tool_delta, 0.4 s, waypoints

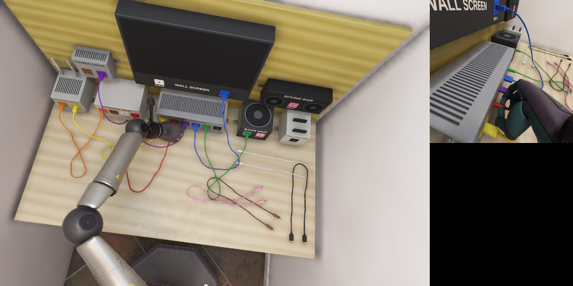R -53 1106 438, 0 90 44, 99 5 -12, 0, tips 17 37 106, 18 56 108, 6 45 62, -11 43 55, -22 42 51. Base. Camera 1158, 10 94 32, 99 -11 0

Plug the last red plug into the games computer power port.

R508498504500501502500t503516490i504484489m500500500r500500500l500500501 B500500500
